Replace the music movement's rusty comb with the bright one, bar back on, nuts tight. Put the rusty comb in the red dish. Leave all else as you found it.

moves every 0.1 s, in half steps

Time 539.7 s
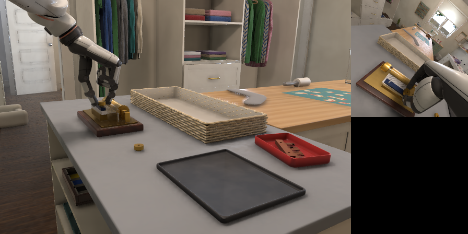C516 R445547476500600500587499550009t521545676i522587678m509564589r486561579l469560572e399467355

Rt500498500i500502500
R501502498t500498500i500502500
Rt500494500i500506500m500499503r500499502l500499502
Rt500491500i499509500
Ri499508500m500498510r500497508l501497507
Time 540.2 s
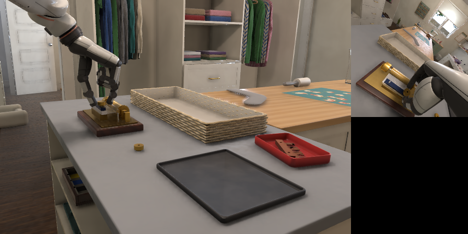C516 R445547476500600500587499550018t521539676i522594678m509563591r486560581l468559574e399467355

Ri499505500m500499506r500498506l502496506
Rm500500505l501498507
Rm500500503r500500503l501500505
R501500496t501499501r500500503
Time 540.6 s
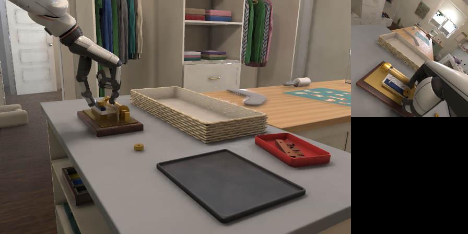C516 R445547476500600500587499550024t521535676i521599678m509562598r486558588l469556582e399467355

R502502487507500490500m500500503r500500503l501500503
R503504478512500479500m499500503r500500503
R501502481509500484500m499500503r500500503
R500502493503500495500m500500503
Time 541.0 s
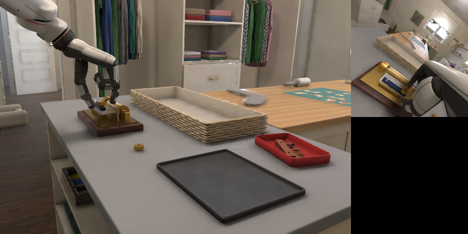C516 R446547473510599505586489550025t521534677i521599678m509561602r486558592l470555585e398466349

Rm500501503r500499502
Rm500501503
hold
hold
hold
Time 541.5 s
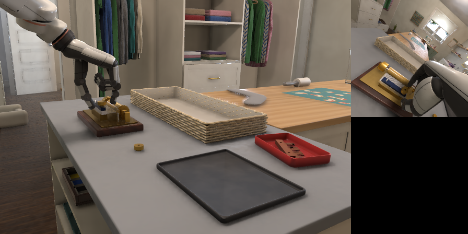C516 R446548473510599506586488549025t522534677i521599678m509562605r486557594l470556585e398466349

R521498505
R535496512
R521498515
R497500515
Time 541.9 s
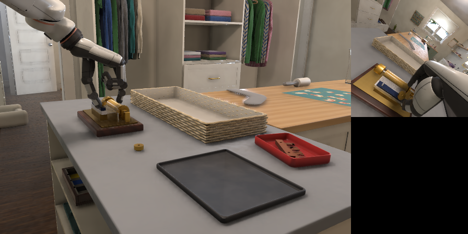C516 R450547475510599506586489549027t520532677i521599678m509562605r486557594l470556585e399466352

R486500517
R486502524
R491502528t505504499
R490502522t506507499
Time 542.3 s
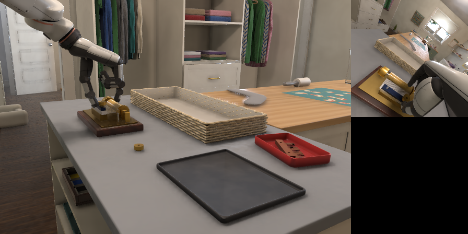C516 R448547480510599506586489550032t519527677i521599678m509562605r486557594l470556585e399467356

R462508491t505510498
R438512460t503509499
R457508456t500502500
R493504471t498498501
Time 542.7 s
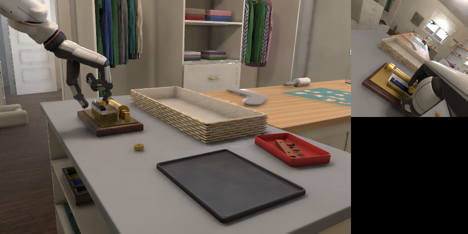C516 R439548476511599507586487549024t524537676i521603678m509562605r486557594l470556585e397466351

R511504476
R512504472i500494499
R507502468i500492499
R509500477i500491499
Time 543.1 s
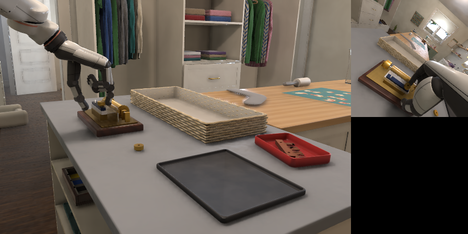C516 R441548471510599506586488550028t522534677i521604678m509562606r486557594l470556585e397465347

R537496506i501490499
R564492534i501492499
R547494537500500500500i500499500
R507498525i500503501
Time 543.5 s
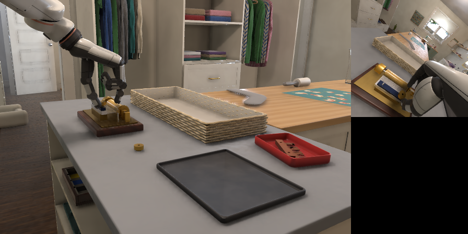C516 R450547475510599505586489550025t520532677i522596678m509562605r486557594l470556585e399466352

R488500518i499503501
R487502523
R492502526t505505500
R490502522t506508499
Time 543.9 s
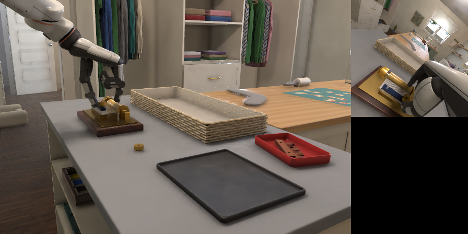C516 R448547480510599506586488550032t518527677i521599679m509562605r486557594l470556585e399467356

R462506491t506510499
R438512460t503510498
R457508456t500502500
R493504471t498498500
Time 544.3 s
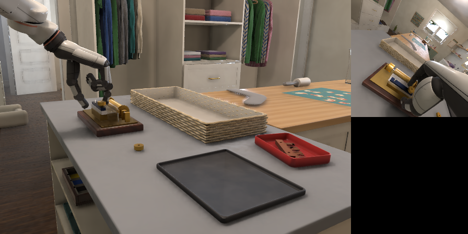C516 R439548476511599507586487550024t524537676i521603679m509562606r486557594l470556585e397466351

R511504476i500496499
R512504472t498497500i500494498
R507502468i500492498
R509500477i500491498
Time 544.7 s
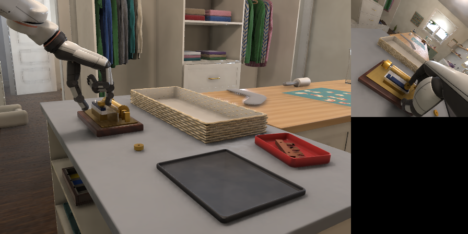C516 R441549471511599507586488550028t521534676i521604678m509562606r486557594l470556585e397465346

R539494507i501490498
R565490535
R545496536i500499500
R507500525i499503501
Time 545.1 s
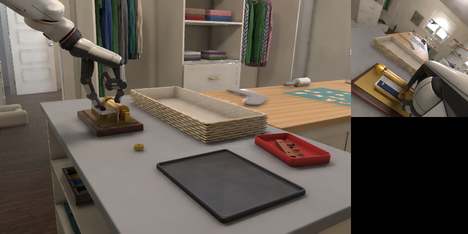C516 R450547474510599506586488550024t521533676i522595677m509562605r486557594l470556585e399466352

R488500518t501501500
R487500523
R491502528t505504500
R490502522t506507500i500501500
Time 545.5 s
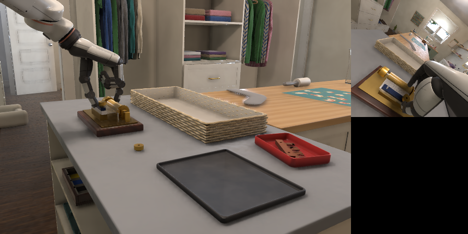C516 R448547480510599506586488550032t518527677i521598678m509562605r486557594l470556585e399467356

R464508492t506510499
R438512460t503509499
R456508458t500502500
R495502472t498498500
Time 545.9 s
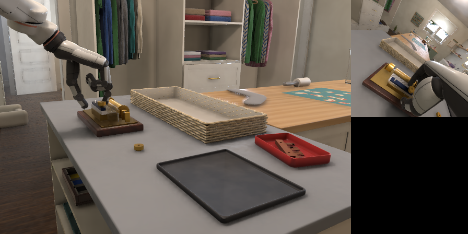C516 R439548476511599507586487549024t524537676i522603678m509562606r486557594l470556585e397466351

R511504476i500496500
R512504472t498498500i499494499
R509502470i499492499
R511500476i500490499
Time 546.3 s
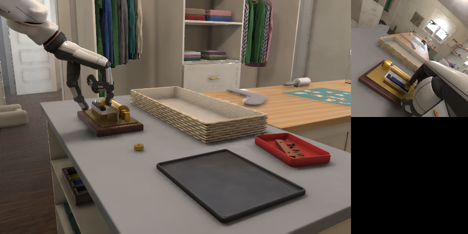C516 R441549471511599507586488550028t521534676i521605678m509562606r486557594l470556585e397465347

R540496506i501489499
R565492535
R545494536i500499500
R507498525i500503500
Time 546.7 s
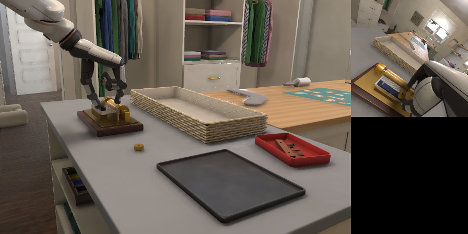C516 R450547475510599506586489550024t520533677i522595678m509562605r486557594l470556585e399466352

R486498520i499504500
R486500524t504502500
R492502526t505504500
R490502522t506507499
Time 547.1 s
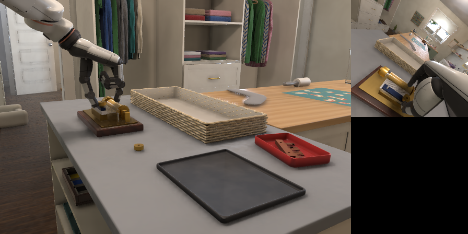C516 R448547479510599506586488550031t518528677i521599678m509562606r486557594l470556585e399467356

R464506492t505510499
R438512460t503509499
R457508456t500502500
R493504471t498498500
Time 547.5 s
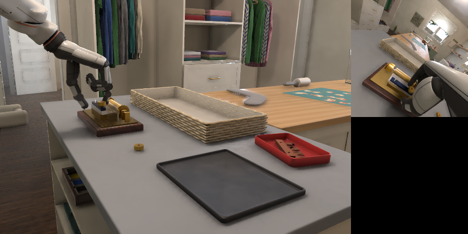C516 R439548476511599507586487550024t524537676i521603678m509562606r486557594l470556585e397466351

R511504476i500496500
R512502472i500493499
R509502470i500491499
R507502476i501490499
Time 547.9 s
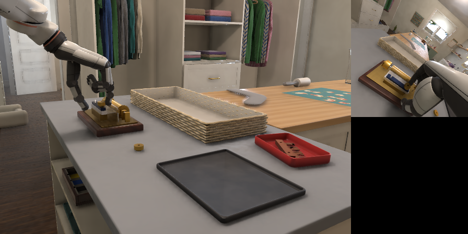C516 R441549471511599507586488550027t522534676i521605679m509562606r486557594l470556585e397465346

R521500498i501490499
R536496518i501491499
R529498518i500496499
R511500505i500502500
